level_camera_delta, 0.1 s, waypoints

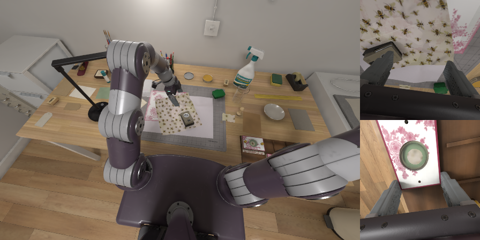R 547 661 130, 0 100 0, 15 0 99, 74. L -10 597 497, 35 94 -4, 19 -3 98, 94. Base. Camera 689, 0 87 50, 100 0 0

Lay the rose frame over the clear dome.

R499499500500500501514 L500500500500501500500 B500500500
